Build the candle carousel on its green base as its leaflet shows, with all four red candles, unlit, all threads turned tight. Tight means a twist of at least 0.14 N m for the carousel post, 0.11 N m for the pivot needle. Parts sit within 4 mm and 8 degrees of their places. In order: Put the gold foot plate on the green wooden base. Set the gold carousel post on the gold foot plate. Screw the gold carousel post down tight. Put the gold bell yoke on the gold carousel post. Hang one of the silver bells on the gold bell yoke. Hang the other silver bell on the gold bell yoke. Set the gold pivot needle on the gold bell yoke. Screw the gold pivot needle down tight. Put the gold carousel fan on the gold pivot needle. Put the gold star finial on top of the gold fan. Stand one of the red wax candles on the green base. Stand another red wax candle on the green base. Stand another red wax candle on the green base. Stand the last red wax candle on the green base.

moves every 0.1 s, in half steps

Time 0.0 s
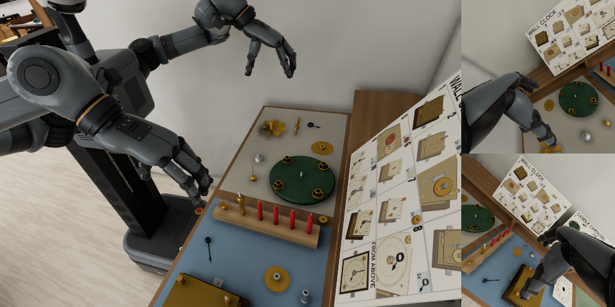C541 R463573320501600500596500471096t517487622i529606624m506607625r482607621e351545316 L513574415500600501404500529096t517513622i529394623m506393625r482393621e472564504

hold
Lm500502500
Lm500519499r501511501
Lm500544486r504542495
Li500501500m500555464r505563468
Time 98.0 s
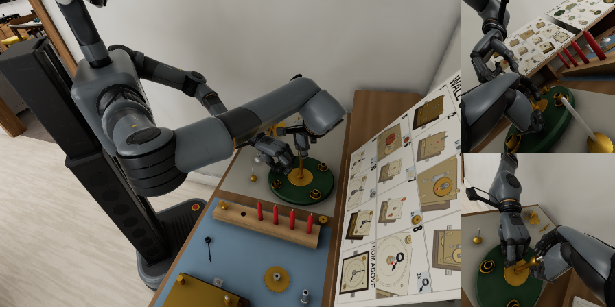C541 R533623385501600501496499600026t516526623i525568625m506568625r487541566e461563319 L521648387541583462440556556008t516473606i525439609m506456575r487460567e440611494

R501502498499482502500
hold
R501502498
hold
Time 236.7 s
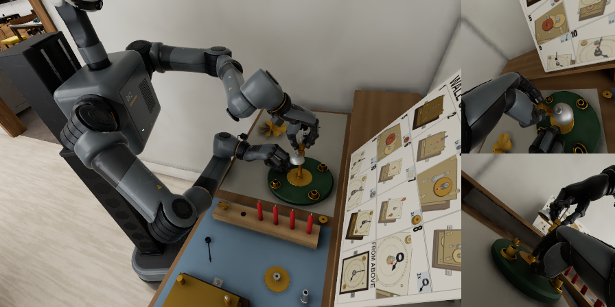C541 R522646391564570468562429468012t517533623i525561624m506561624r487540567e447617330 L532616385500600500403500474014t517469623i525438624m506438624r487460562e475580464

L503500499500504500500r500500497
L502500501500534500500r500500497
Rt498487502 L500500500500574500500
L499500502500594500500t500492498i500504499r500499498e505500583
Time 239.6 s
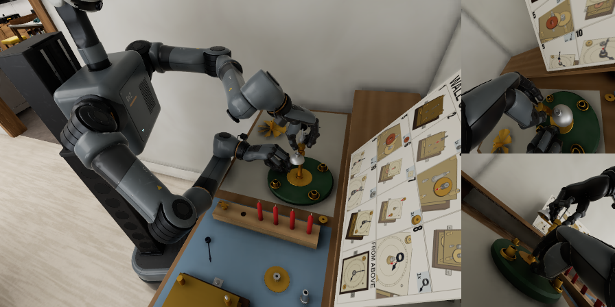C541 R522646391564570468562429468012t518533623i525561624m506561624r487540567e447617330 L532616385500600499405500467023t516472623i525434625m506433625r487459563e474579462

Lr500500503
Li500502500m500502500r500500503
L501502498502502501500t500496501i499505500m500505500
L501502498500506500500i499505500m500505500
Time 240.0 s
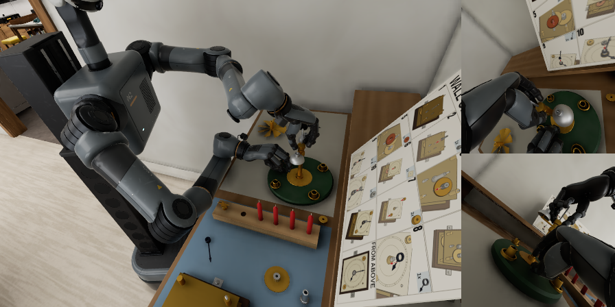C541 R522646391564570468563429468012t517533623i525561624m506561624r487540567e447617330 L532616385500600500405500468021t516472623i525436625m506435625r487460566e474579462

L503500499500508500500t500496500i499506500m500506500
L502500501500506500500t500499500i500501500m500503500
L500502500500506500500t501494499i500503499m500502499
Rt499487503 L500502500500506500500t501489497i500505498m500503498r500500498
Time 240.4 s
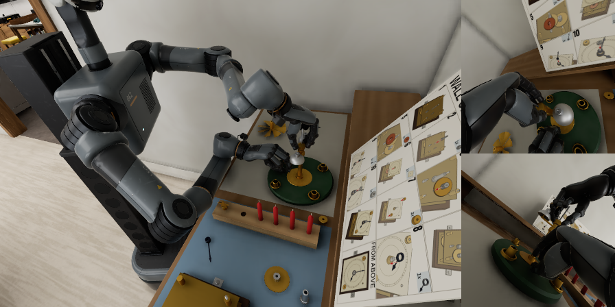C541 R522646391564570468563429468012t517533623i525561624m506561624r487540567e447617330 L532616385500600500404500473016t516471624i525438625m506438625r487460566e475579463

L500502500500504500500t501489497r500500497
Lt501491497
L503500499r500500497
Lm500504498r500500497
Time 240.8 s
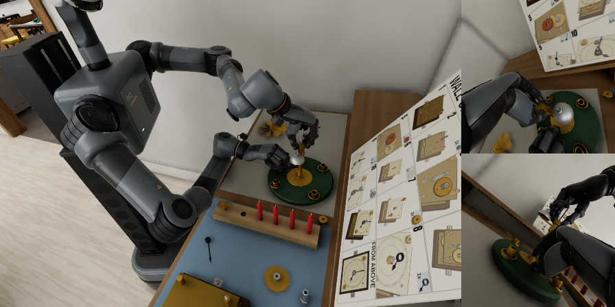C541 R522646391564570468563429468011t517534624i525561624m506561624r487540567e447617330 L532617385500600500403500474015t517469623i525438625m506438625r487460562e475580464

hold
Lt500491497r500500497
Rt499486501
Lr500499497
Lt501491498m500503499
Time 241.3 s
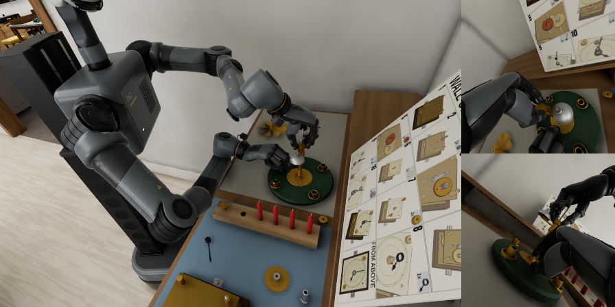C541 R522646391564570468563429468011t517533623i525561624m506561624r487540567e447617330 L532617385500600500403500474015t516469623i525438625m506438624r487459559e475580464

Lr500499498
Lr500499499
Lr500499499
L503500499500514500500e504490514
L501500498500550500500
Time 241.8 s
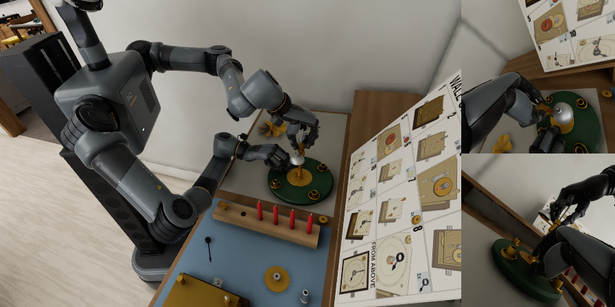C541 R522646391564570468563429468012t517533623i525561624m506561624r487540567e447617330 L532617385500600500402500479015t516469623i525438625m506438625r486458557e475579465

L500500500500584500500
L499498502498596499500
L499500502498598499500t501489497i500505498m500505498
L499500502500598500500t501488497i500506498e497498551
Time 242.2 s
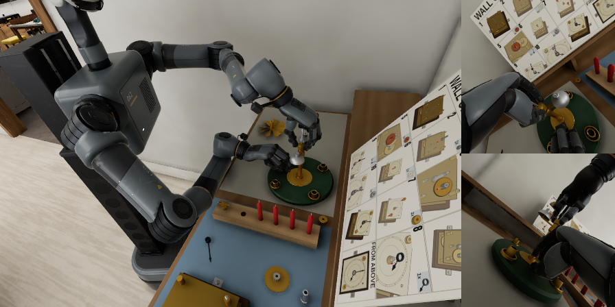C541 R522646391564570468563429468012t517533623i525561624m506561624r487540567e447617330 L532617385500600500411500545014t517469623i525438625m506438625r486458556e476580480

Rt499487503 L501500503500596500500
L501500503497594501500
L501500503497584501500m500506498
L502500501497550501500
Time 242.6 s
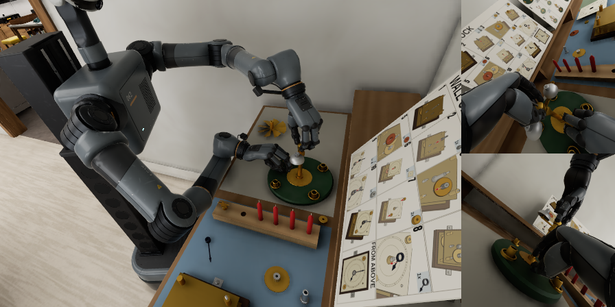C541 R522646391564570468563429468011t517533624i525561624m506561624r487540567e447617330 L532617386500600500461500592014t517468623i525438625m506438625r486458556e476580483

L501500498499516502500
Lt500491498m500505498
Rt499486502 L500500500500500500500t500493498i500505499m500504498
hold
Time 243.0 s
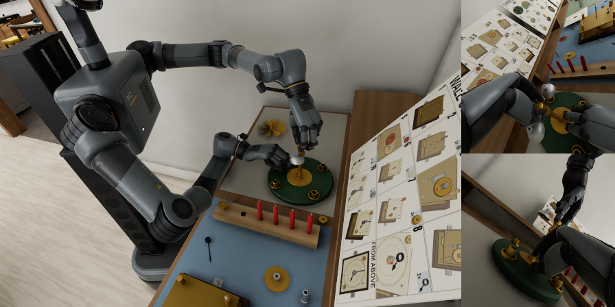C541 R522646391564570468563429468011t517533624i525561624m506561624r487540567e447617330 L532617386500600499468501595014t516469624i525438625m506438625r486458556e476580482

hold
L500500500500496500500t500495499i500503499m500503499
L501500498502492501500t500498500i500501500m500501500
Lt500501500i500499500m500499500
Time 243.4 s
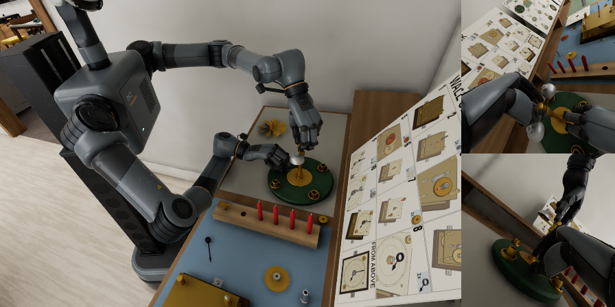C541 R522646391564570468563429468011t517533624i525561624m506561624r487540567e447617330 L532617386500600500465500594015t516470624i525438625m506437625r486458556e476580483

Rt499486501 L502500501500492500500t500501500i500499500m500499500
L502502501500460500500t500502500i500498500m500498500e497518510
L503502499501422503500t500502500i500497500m500498500
Rt499486502 L502500496499406502500t500503500i500496500m500497500
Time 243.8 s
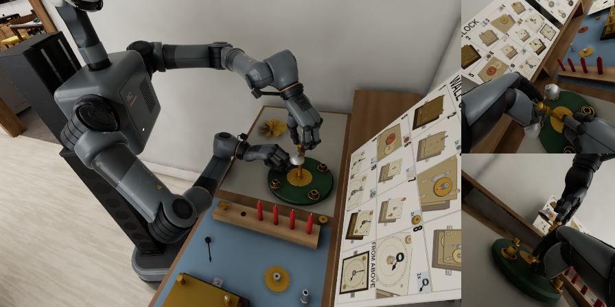C541 R522646391564570468563429468011t517533623i525561624m506561624r487540567e447617330 L532617386499600500438499579020t516472624i525435625m506435625r486458556e475582484

L502500496500400500500
L502500496500398500500t501501500r500501504
L503500495502398501500r500502506
L504502497502400501500i500501500r500502507e498488417
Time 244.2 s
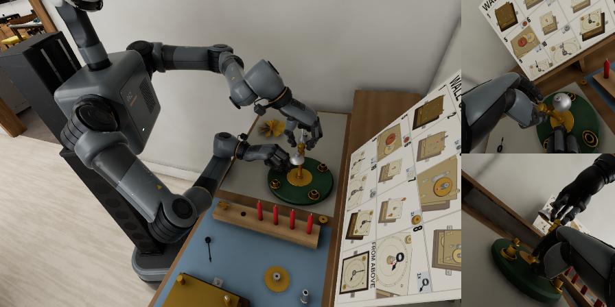C541 R522646391564570468563429468012t517533623i525561624m506561624r487540567e447617330 L532616385499600499401500514025t516474624i525432625m506433625r487459560e476582474

L503502499502404501500r500501506
L503502499503438499500
Rt498487503 L501502498503476499500e496488475
Lr500500501
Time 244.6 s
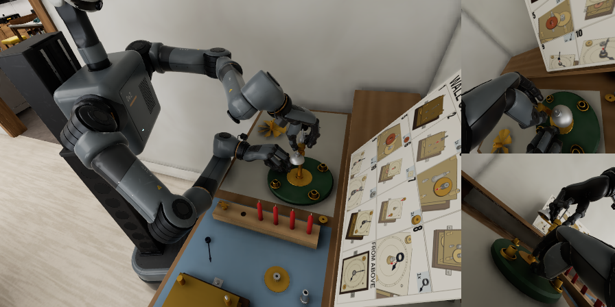C541 R522646391564570468562429468012t517533623i525561624m506561624r487540567e447617330 L533616385501600500405501467024t517474624i525433625m506433625r487460566e474580462

Lr500500501
L502502501
hold
hold
